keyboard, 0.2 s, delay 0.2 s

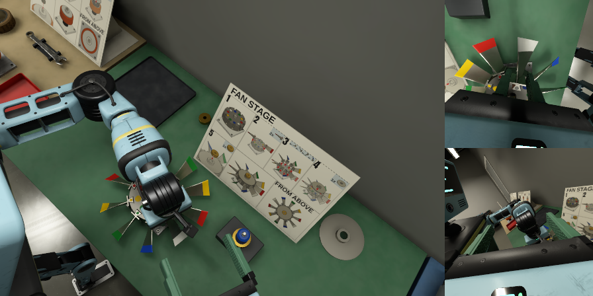R 9 562 81, -44 7 90, 86 31 40, 110. L -68 855 215, -1 100 1, -85 0 -52, 31. Base. Camera 1828, 8 89 45, 100 -9 0

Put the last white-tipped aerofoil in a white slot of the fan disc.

L> x31
